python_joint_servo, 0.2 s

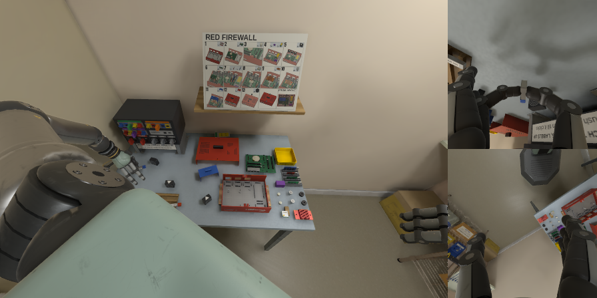R joints 152 53 -126 131 -81 37 70, 384 -270 1329, 0 0 -100, 0 100 0, 126, tips 0 -75 145, 23 74 147, 0 74 147, -23 74 147. L joints 32 88 -95 63 -18 41 -36, 262 700 909, 22 -28 -94, 51 85 -13, 4, tips 0 14 128, 23 -81 144, 0 -8 130, -23 -85 142. Torso joints 933. Base. Camera 117 45 1656, 53 36 -76, 56 -83 0
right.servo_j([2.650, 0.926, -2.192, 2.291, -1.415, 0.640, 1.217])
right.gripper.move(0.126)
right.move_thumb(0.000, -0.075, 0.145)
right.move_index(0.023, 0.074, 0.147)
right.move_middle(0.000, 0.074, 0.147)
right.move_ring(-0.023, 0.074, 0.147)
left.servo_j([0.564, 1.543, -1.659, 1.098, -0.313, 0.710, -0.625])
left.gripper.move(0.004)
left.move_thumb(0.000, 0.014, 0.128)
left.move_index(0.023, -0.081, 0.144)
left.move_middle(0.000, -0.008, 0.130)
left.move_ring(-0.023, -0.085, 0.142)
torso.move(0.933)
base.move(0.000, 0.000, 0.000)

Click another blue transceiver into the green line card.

right.servo_j([2.651, 0.927, -2.192, 2.292, -1.416, 0.641, 1.217])
left.servo_j([0.576, 1.511, -1.659, 1.048, -0.361, 0.766, -0.772])
left.gripper.move(0.000)
left.move_thumb(0.000, 0.010, 0.126)
left.move_index(0.023, -0.078, 0.145)
left.move_middle(0.000, -0.002, 0.127)
left.move_ring(-0.023, -0.084, 0.142)
